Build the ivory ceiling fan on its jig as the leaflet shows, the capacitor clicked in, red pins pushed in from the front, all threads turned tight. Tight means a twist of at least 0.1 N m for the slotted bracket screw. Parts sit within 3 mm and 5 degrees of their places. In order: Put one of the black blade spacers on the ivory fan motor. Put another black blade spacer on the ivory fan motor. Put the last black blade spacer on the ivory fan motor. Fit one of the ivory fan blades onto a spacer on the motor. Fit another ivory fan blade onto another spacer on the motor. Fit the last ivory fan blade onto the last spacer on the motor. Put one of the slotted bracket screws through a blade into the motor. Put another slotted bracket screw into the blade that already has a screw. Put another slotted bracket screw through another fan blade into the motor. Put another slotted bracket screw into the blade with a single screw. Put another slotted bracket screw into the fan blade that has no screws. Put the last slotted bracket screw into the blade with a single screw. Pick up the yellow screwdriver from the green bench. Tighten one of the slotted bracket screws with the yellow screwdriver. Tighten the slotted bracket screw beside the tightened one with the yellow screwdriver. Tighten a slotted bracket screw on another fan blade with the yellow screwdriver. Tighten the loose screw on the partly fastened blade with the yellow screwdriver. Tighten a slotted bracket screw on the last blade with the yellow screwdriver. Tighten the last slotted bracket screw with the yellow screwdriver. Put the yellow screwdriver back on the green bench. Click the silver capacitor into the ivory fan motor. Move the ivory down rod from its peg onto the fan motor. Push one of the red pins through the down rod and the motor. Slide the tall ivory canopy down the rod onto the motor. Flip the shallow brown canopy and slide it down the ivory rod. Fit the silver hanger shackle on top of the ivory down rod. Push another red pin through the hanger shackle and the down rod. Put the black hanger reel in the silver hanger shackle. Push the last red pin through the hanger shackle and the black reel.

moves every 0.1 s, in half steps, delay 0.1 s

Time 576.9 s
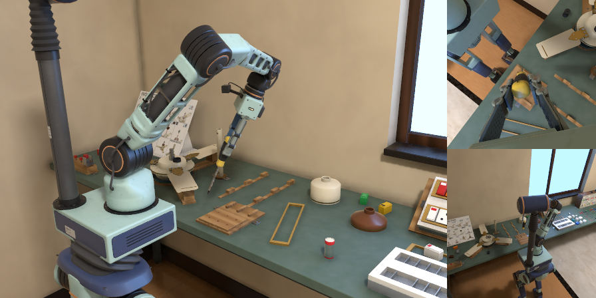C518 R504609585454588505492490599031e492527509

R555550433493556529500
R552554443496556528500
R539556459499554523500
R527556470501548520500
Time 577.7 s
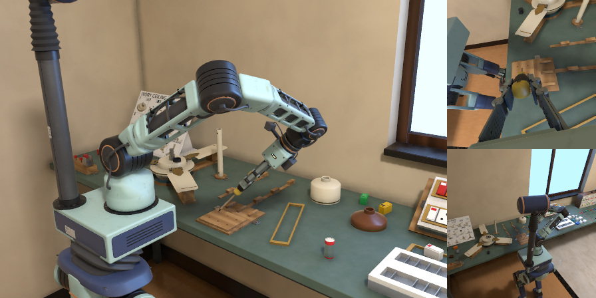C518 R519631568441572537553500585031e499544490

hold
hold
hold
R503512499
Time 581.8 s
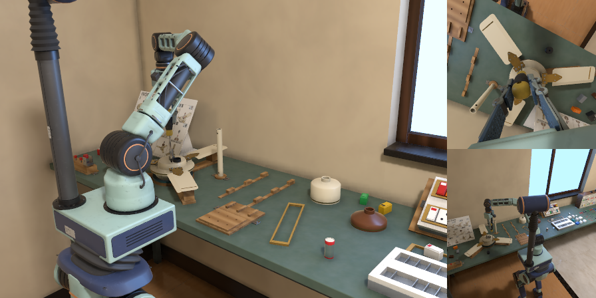C518 R446604662500600498400500504031e480535582

R500500500500500500500
hold
hold
R499502497
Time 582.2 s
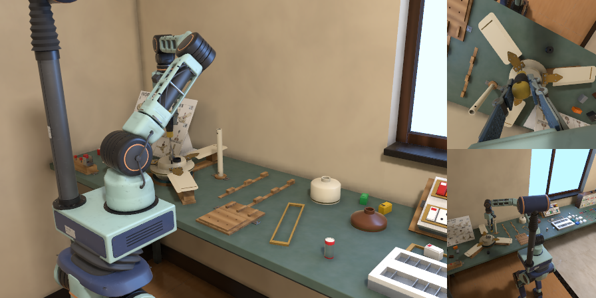C518 R446604662500600498400500504031e481535582

R499504497500504500500
R498502499
R498502499500504500500
R498510499501504498500
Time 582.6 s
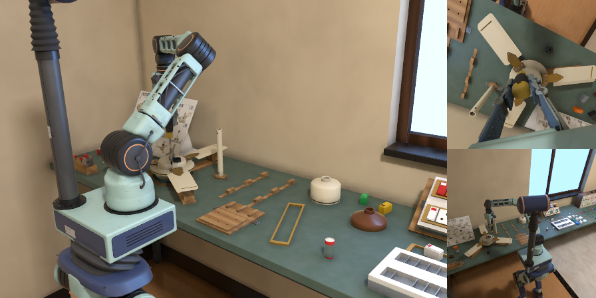C518 R446605662500600498400500506031e481535582

R498518499501504498500
R500516500500504500500
R500512500
R500506500
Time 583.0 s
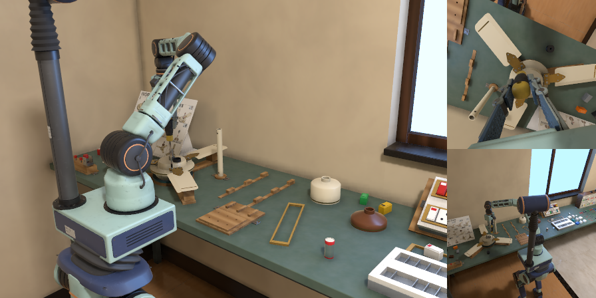C518 R446608662500600499400500509031e481535582

hold
hold
R500500500500548500500
R501500498500596500500
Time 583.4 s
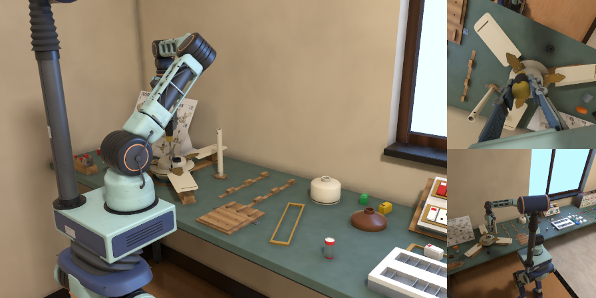C518 R446609662500600499403500523031e480534582

R501500498500610500500e478476490
R501500498500612500500
R500500500498612499500
R500500500498614499500
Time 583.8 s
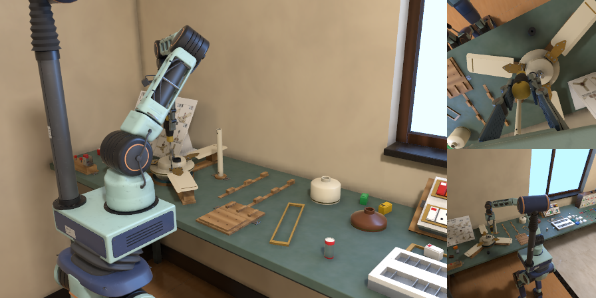C518 R446609662498600499453500589031e474528579

R499500497499614497500
R499500497501612498500e472478489
R499500497501612498500
R500500500498614499500
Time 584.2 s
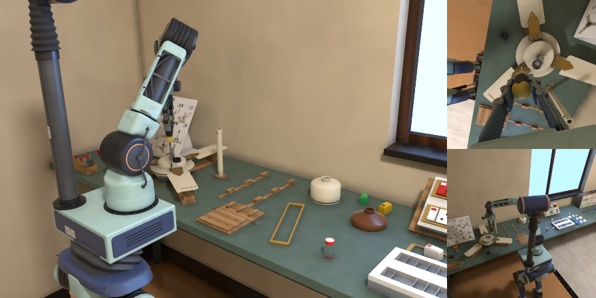C518 R446608661498600501537500593031e468523577

R500500500498614499500
R500500500499614497500
R499500497499614497500
R500500500499614497500
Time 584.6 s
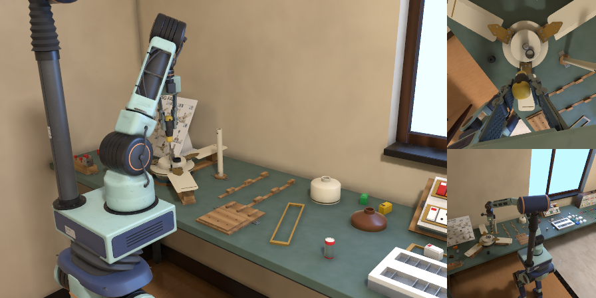C518 R445608661499600502595501532031e460519576

R500500500499614497500e475490498
R500500500499614497500
R500500500499614497500
R500500500499612497500
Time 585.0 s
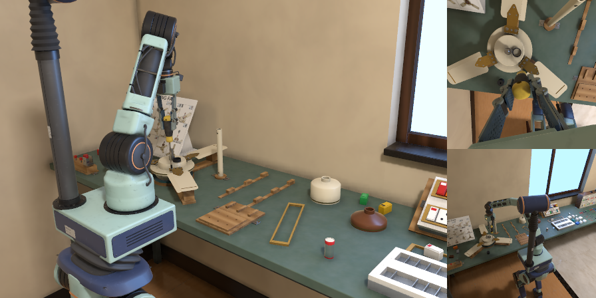C518 R445609662500600502586501448031e454517576

R500500500499612497500
R500500500499614497500
R500500500499614497500
R500500500499614497500
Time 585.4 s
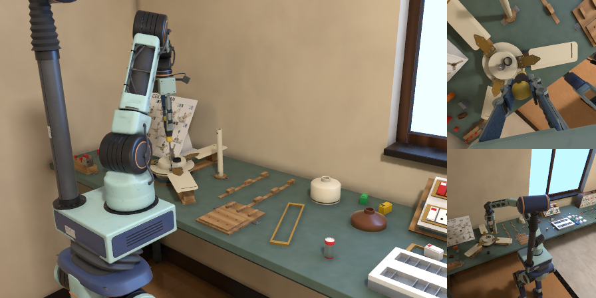C518 R445609662501600501516501401031e449516576

R500500500499612497500
R502500501499614497500e488502507
R502500501499612497500
R503500499500614500500
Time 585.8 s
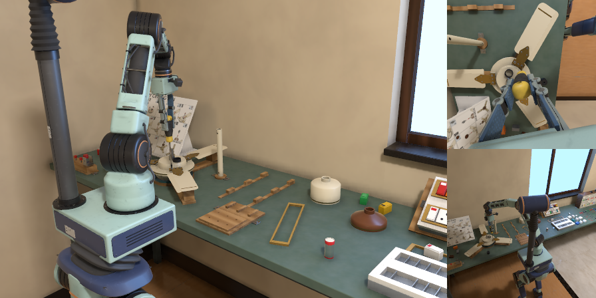C518 R445609662502600500445501417031e446516577

R503500499499614497500
R500500500499606497500
R501500498499566497500
R501500498
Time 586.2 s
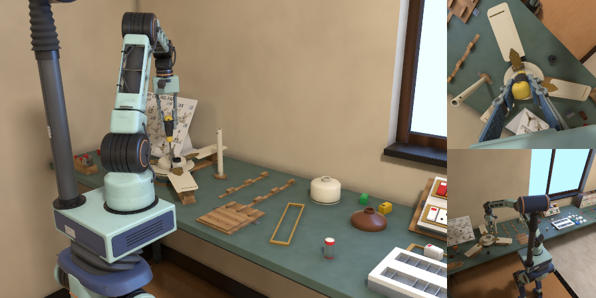C518 R445609662501600499402500482031e442516578

R502500501498502499500
R502500501
hold
R501494498
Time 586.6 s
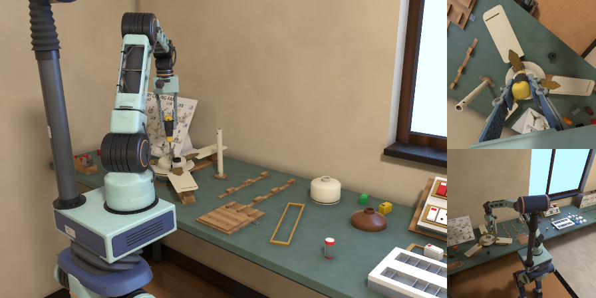C518 R445609662500600499401500485031e442517578

R501490498498494499500
R498492499498456499500
R497498501500416500500
R498500499499400502500
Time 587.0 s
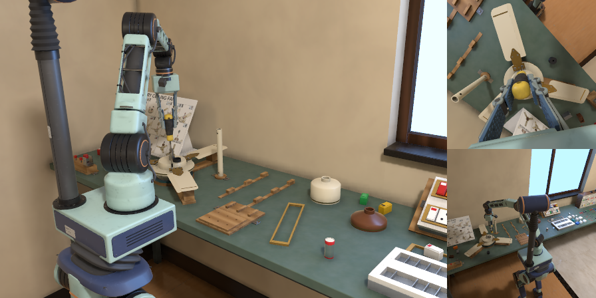C518 R445607662502600499411501454031e443516578

R499498497499398502500
R498500499501396503500
R498500499502396501500
R498500499500396500500
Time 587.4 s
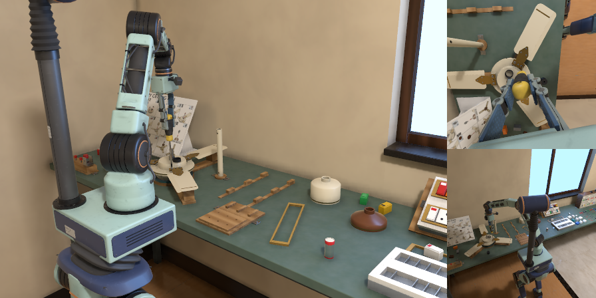C518 R445607662502600500470501405031e446516576

R499500497500396500500e522502495
R501500498499394502500
R501498498499396502500
R500498500500396500500
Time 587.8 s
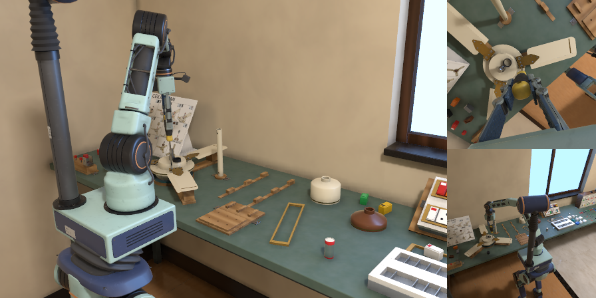C518 R445607662501600501547501412031e451516575

R501500498501396498500
R501500498500396500500
R501500498498394499500e529508500
R500500500498396499500
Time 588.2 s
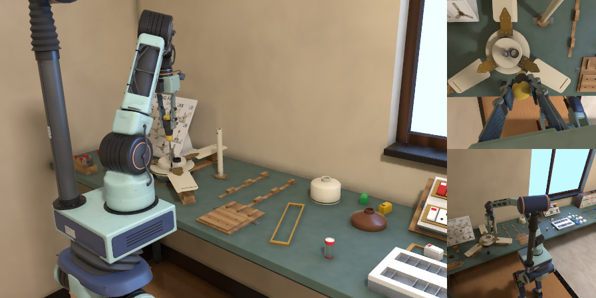C518 R445607661500600502596500472031e455517575

R501500498500402500500
R500504500500438500500
R500508500
hold
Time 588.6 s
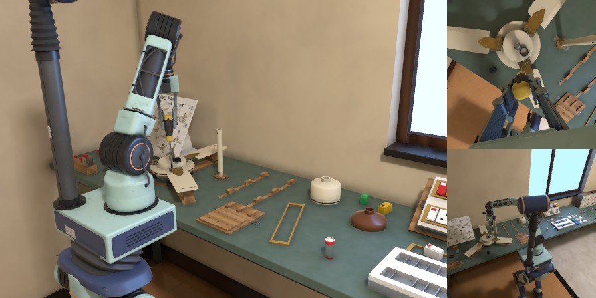C518 R445608661500600502598500519031e459518575

R500504500500500500500
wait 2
R500498500
R500494500
R500498500
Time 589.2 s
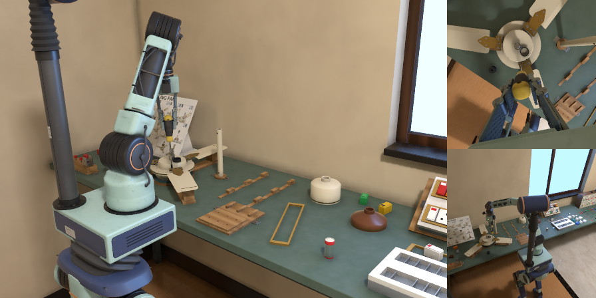C518 R445608661500600502598500519031e459518575

R500506500
hold
hold
R500498500
R499496502
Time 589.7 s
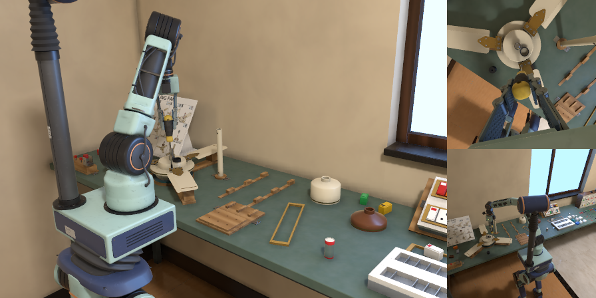C518 R445608661500600502598500519031e459518575

R499498502
R500506500
hold
hold
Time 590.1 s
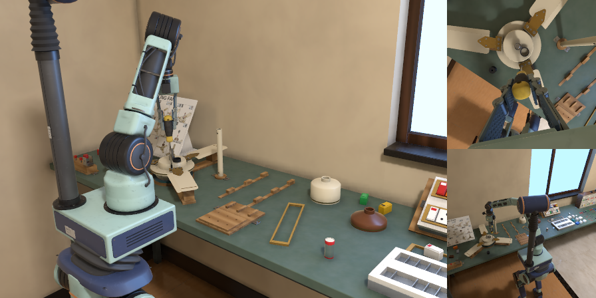C518 R445609661500600502598500519031e459518575

hold
R500500500500516500500
R501500498500534500500
R501500498500546500500
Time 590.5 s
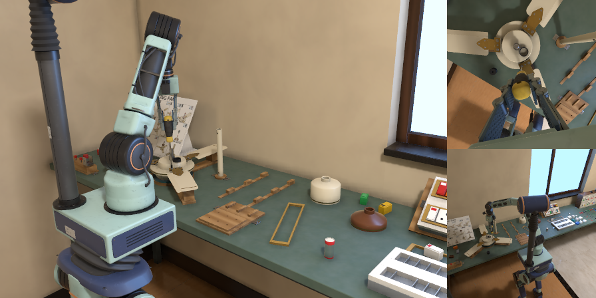C518 R445609661500600502600500506031e458518575

R500500500500554500500
R500500500500558500500
R500500500500558500500
R500500500500558500500
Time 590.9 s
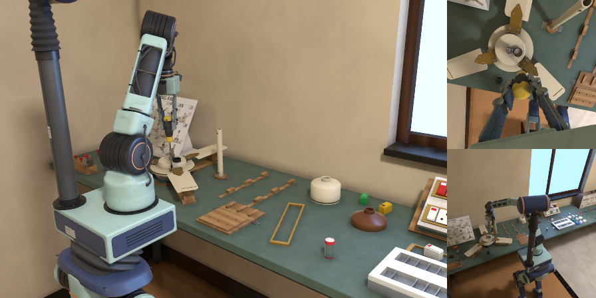C518 R445609661500600502594501465031e455517575

R500500500500484500500
hold
hold
hold
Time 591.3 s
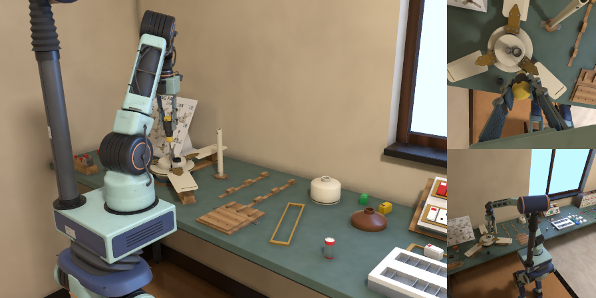C518 R445609661500600503596501471031e455517575

hold
R500500500500518500500
R500500500500536500500
R500498500500522500500
R500498500500498500500
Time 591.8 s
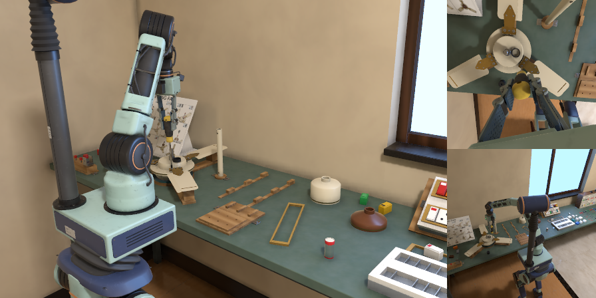C518 R445609661500600503590501457031e454517575

R500492500500494500500
R500484500
R500468500
R498458499
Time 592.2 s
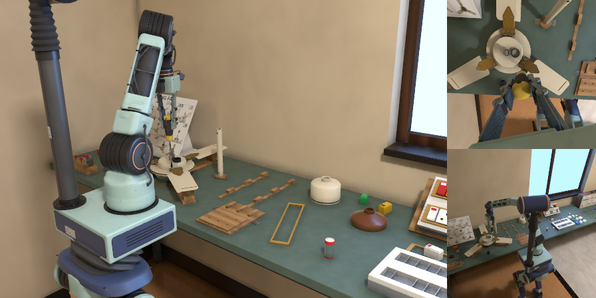C518 R445606661500600502591501460031e454516574

R498470499
R500490500
hold
hold
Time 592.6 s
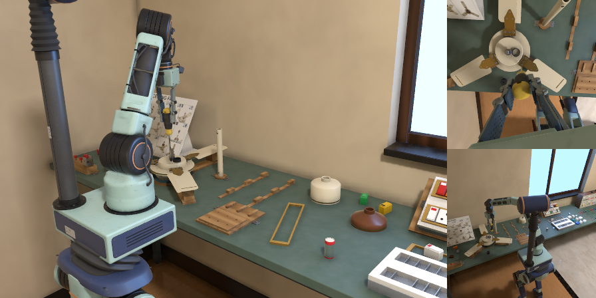C518 R445601661500600502592501460031e453516573

R517498485497496498507
R538496467492492497500
R563498448492490497500
R580500435491488496500
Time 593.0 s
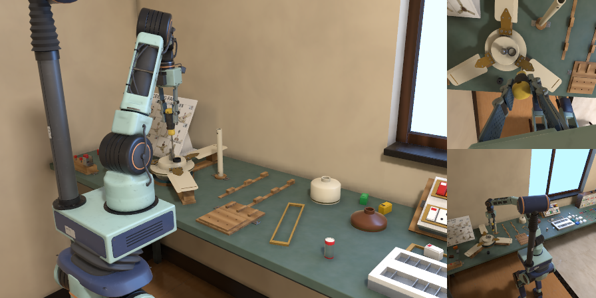C518 R449601658501600500593499463031e454515571

R590502428489486495500
R591506426489484495500
R592510424489484495500
R592510424489484495500e515492467
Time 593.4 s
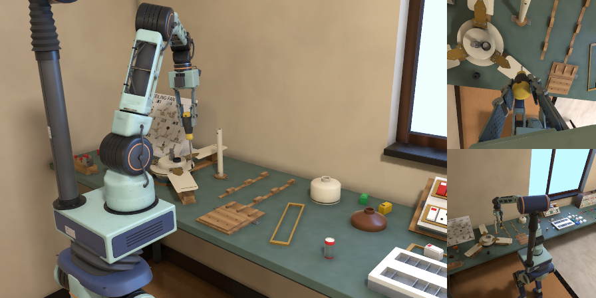C518 R471602641505600493596494474031e456510560

R596512426489482495500
R596512426489480495500
R593514427487482494500
R593514427487482494500
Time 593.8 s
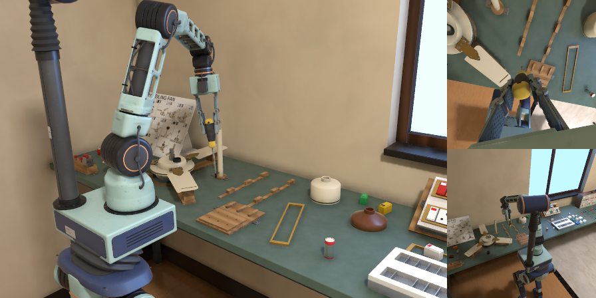C518 R492605624510599486599489489031e459509554

R596516426489480495500
R595518428489480495500
R593520427487480494500
R595520428487478494500
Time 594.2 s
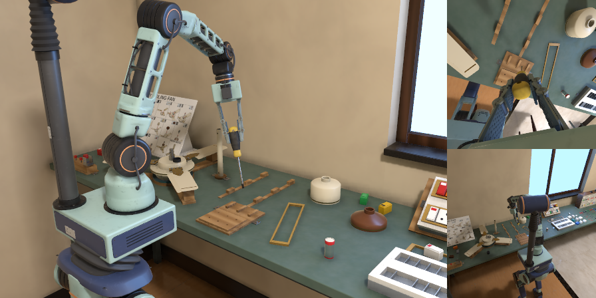C518 R513609608516597479599485505031e462509551

R594520430487478494500
R594522430486478493500
R594522430484478495500
R595524428484478495500
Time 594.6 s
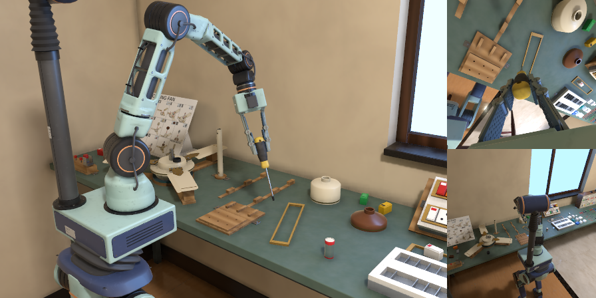C518 R534613592523593473596483523031e468511549

R595524431484478495500e540514490
R593526431484478495500e543518490
R595528431484478495500
R594528432483476494500
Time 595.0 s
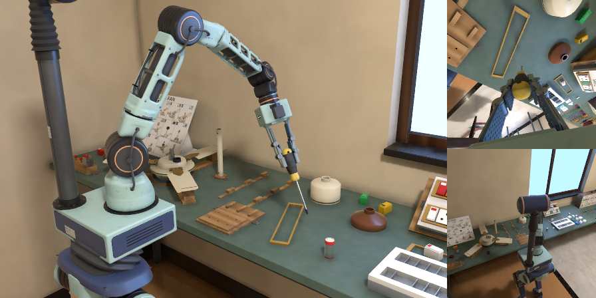C518 R555619576531589466590484541031e478515547

R594528432480476494500
R593528434479476496500
R593530434477474495500
R589530436477474495500
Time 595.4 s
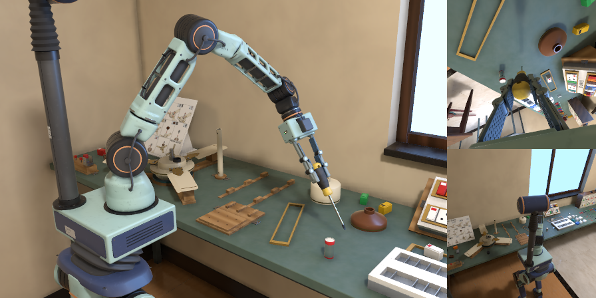C518 R576626561540582459580490558031e488522547

R578528446476474494500
R563526458476476494500
R536526478484484495500
R513528494494492498500
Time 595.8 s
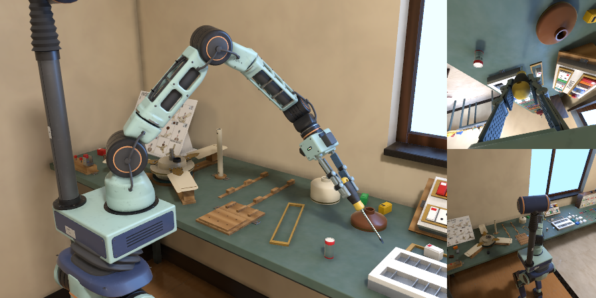C518 R592632549550573454568499573031e495528549

R501518503498498499500
hold
hold
hold
